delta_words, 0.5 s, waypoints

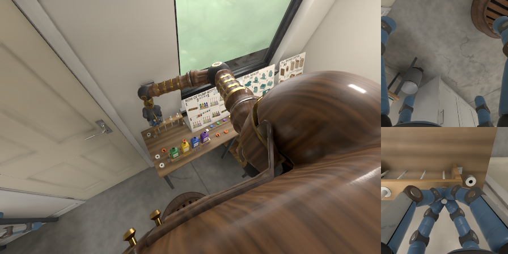R -258 770 572, 0 100 0, -97 0 26, 6, tips 0 -13 179, 13 0 180, 0 13 180, -13 0 179. L -610 540 -94, 0 100 0, 82 0 57, 195, tips 0 110 179, 110 0 179, 0 -110 179, -110 0 179. Base. Head -35 55. Camera 1733, 0 82 57, 100 0 0

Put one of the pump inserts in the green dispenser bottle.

R right 1 up 82 close 6t500507496i489500495m500488494r509500495 L right 0 tipaway 0 B500500500
